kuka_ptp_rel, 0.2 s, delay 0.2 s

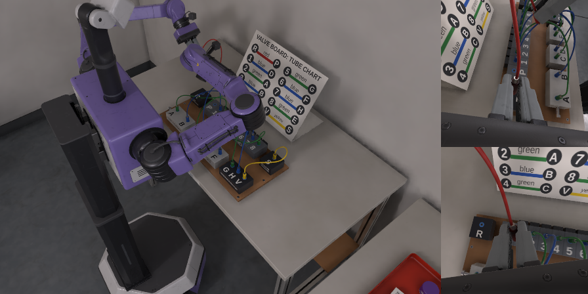R joints 107 13 86 108 44 89 50, 471 99 1063, 55 23 -80, 40 -92 1, 11. L joints 116 77 65 101 118 82 -95, 491 264 1062, 7 -76 -65, -100 -9 -1, 11. Torso joints 753. Base. Camera -155 -938 2045, 34 56 -76, 84 -54 -2

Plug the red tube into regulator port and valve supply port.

R: PTP_REL {A1 -2.13, A2 -4.75, A3 -8.31, A4 0.53, A5 -14.90, A6 2.67, A7 10.89}
R: GRIP(0.5)
L: PTP_REL {A1 -5.87, A2 -0.81, A3 -2.29, A4 -2.23, A5 7.58, A6 -3.38, A7 -9.06}
L: GRIP(0.5)
